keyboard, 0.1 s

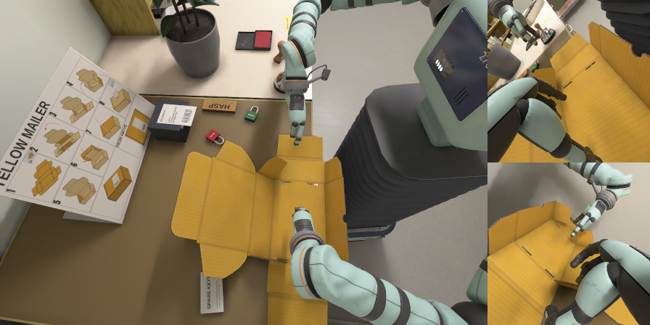R 104 569 360, -1 99 -16, -10 -16 -98, 40, tips 13 3 97, 13 76 98, 5 36 63. L 96 603 106, 0 100 0, 7 0 -100, 61, tips 13 10 103, 13 -89 103, 5 -37 62. Base. Camera 680, -6 90 44, 100 7 0

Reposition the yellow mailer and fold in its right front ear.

L> f15
